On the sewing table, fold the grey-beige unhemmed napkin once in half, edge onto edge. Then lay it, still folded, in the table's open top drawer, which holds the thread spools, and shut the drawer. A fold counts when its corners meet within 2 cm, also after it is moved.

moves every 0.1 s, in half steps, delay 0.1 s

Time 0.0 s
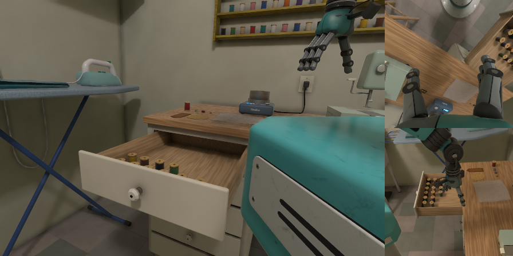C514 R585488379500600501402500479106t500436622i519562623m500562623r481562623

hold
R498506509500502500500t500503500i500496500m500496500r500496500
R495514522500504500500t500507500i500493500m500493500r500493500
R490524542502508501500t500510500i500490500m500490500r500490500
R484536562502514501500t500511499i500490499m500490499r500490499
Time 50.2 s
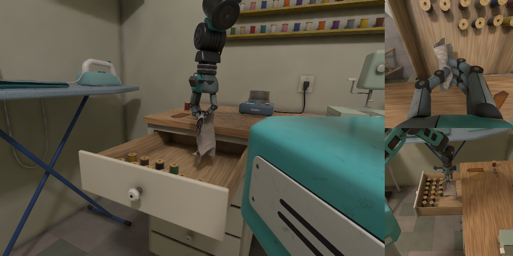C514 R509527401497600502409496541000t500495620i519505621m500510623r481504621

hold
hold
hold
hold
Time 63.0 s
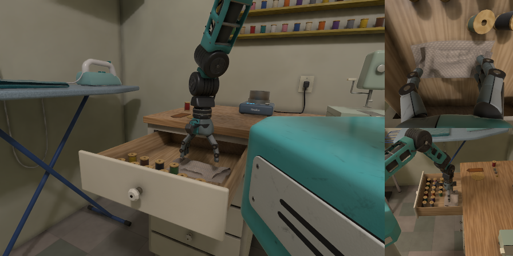C514 R508560401500600500409500541095t500445622i519554624m500554624r481555624

R500518492502500501500i500489500m500490500r500490500
R500518492t500506500i500496500m500497500r500491500
R498518492t500506499i500496499m500497499r500496499
R498518492t500506499i500497499m500497499r500497499
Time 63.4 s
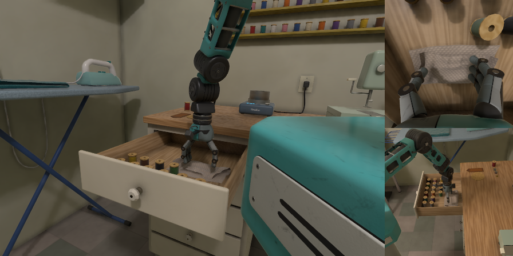C514 R508564399500600501409499541076t500453623i519543624m500544624r481542624

R500520494t500501500i500497500m500496500r500499500
R501520496t500501499
R500520498t500499500i500499500r500499500
R500522498t500504500i500497500m500497500r500497500
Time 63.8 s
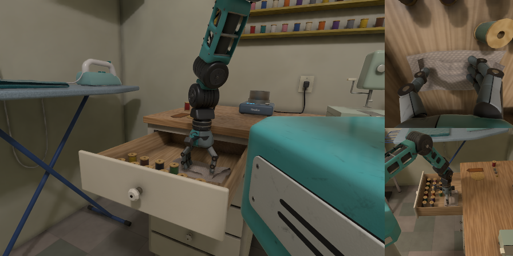C514 R508568397500600501409499541069t500457622i519540623m500540623r481540623

R500520500t500499500i500503500m500503500r500503500
R502512500m500503500
R503504497t500499500i500503500m500503500r500503500
R505504497t500496500i500505500m500506500r500506500
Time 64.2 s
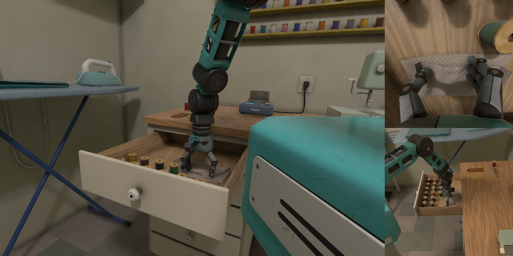C514 R508572397499600501409499541068t500457622i519541623m500540623r481540623

Rt500498500i500501500m500503500r500503500
R505504497498500500500t500494500i500504500m500507500r500506500
R505504497t500496500i500501500m500504500r500503500
R505504497t500492499i500504500m500507500r500507500
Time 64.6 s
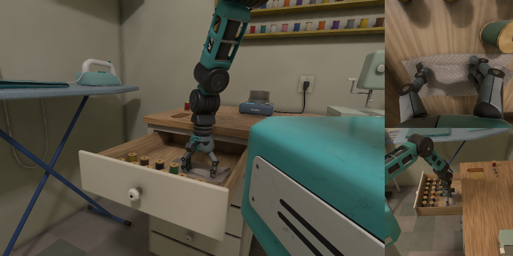C514 R509572397499600501409499541072t500457622i519543623m500543623r481544623

R505504497t500494499i500501500m500504500r500504500
R505504497t500490499i500504500m500507499r500507499
R505504497t500494499i500501500m500504499r500504499
Rt500492499i500504500m500506499r500506499
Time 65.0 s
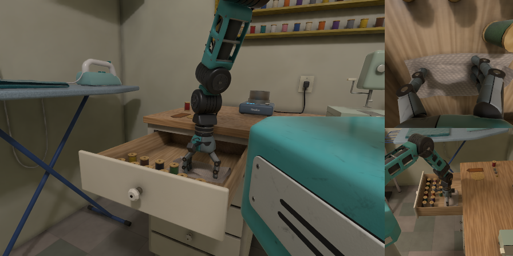C514 R510572396499600501409499541083t500451621i519546623m500549623r481549623

R505502497t500495499i500502500m500503500r500502500
R505502497t500492499i500506500r500502501
R505502497t500495500i500504500m500498501r500498501
Rt500493499i500507499m500501500r500501500
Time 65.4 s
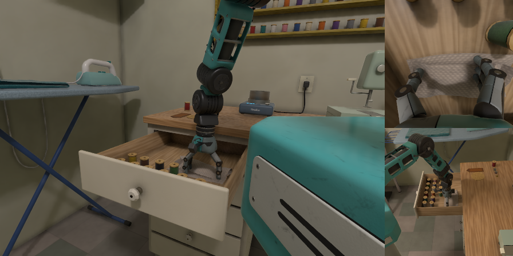C514 R511572396499600500409499541094t500445621i519550623m500554623r481553623

R503502497t500492498i500510499m500504500r500505500
Rt500492499i500512499m500509500r500509500
R502500500t500495500i500507500m500510500r500509500
R500492500t500499502i500501501m500508500r500508499
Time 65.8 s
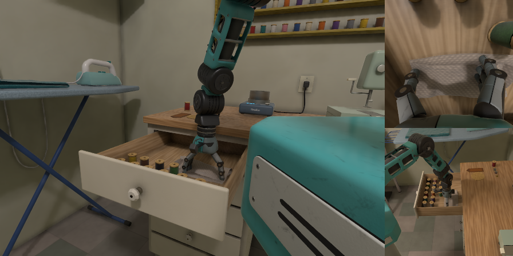C514 R511572395499600501409499541106t500437620i519561622m500558623r481558623

R500482500t500502502
R500472500m500498501r500499501
R500466500m500496501r500496501
R500464500
